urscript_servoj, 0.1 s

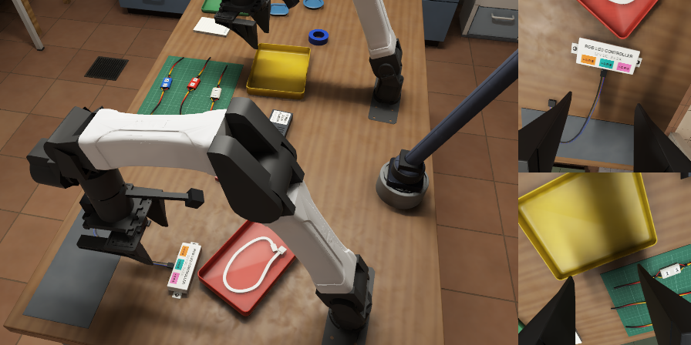R joints 0 27 72 83 89 3, 398 -296 117, -5 3 -100, 6 100 2, 75. L joints -2 31 72 81 91 4, 406 309 95, -7 1 -100, -11 99 2, 75. Camera 124 617 745, 19 -60 -78, -96 -29 -1
servoj([-0.0073, 0.4796, 1.2528, 1.4572, 1.5453, 0.0566]) # right
rq_move(0) # right
servoj([-0.0289, 0.5327, 1.2651, 1.4097, 1.5844, 0.0777]) # left
rq_move(0) # left

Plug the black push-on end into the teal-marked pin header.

servoj([-0.0289, 0.5330, 1.2573, 1.4186, 1.5844, 0.0777]) # left
